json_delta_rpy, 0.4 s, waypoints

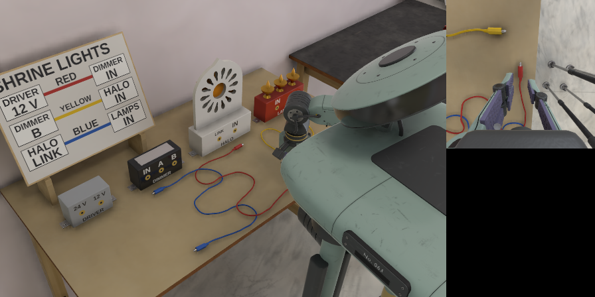R 524 -166 65, 1 -8 -100, -99 -15 0, 27. Base. Camera -246 599 1040, 64 -43 -64, -55 -83 0

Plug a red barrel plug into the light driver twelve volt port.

{"arm": {"position": {"x": 1.7, "y": -4.0, "z": -45.2}, "rotation": {"roll": -0.2, "pitch": 0.0, "yaw": 1.0}}, "base": {"forward": 0.0, "left": -0.1, "turn_left": 0.0}}
